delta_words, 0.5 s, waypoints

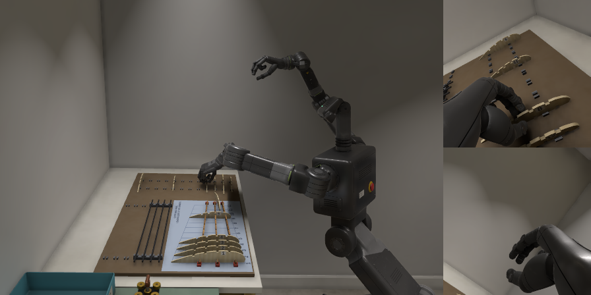R 168 222 1787, -70 71 -12, -70 -71 -12, 14, tips 15 32 125, 23 62 125, 7 61 125, -10 40 66, -22 40 59. L -48 776 1856, -8 97 23, 100 7 5, 14, tips 15 -32 124, 24 -61 126, 6 -62 125, -10 -40 66, -22 -39 60. Base. Camera 820, 1 31 95, 100 -4 0

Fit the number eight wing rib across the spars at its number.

R right 0 open 1t500500499i500500500m500501500r500500499l500500500 L right 0 close 11t500496500i500508500m500507500r500500500l500500500 B500500500
